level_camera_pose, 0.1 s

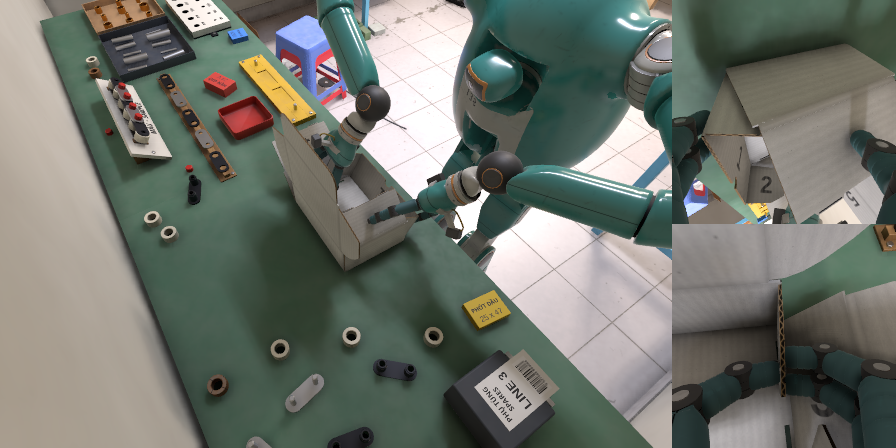R -57 709 616, -55 81 -20, -45 -9 89, 0, tips 0 -10 129, 12 6 130, -12 5 131. L 121 665 485, -62 76 18, -74 -49 -46, 111, tips 0 64 145, 12 -64 147, -12 -64 146. Base. Camera 751, 0 82 57, 100 1 0
R486677404445581480455491589000t500500500i500500500m500500500 L530666371438576518426451454111t500500500i500500500m500500500 B500500500

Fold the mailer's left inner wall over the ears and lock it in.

R486679404446582481455491589000t500518484i500487494m500485489 L530667371438576518426450455108t500496500i500500499
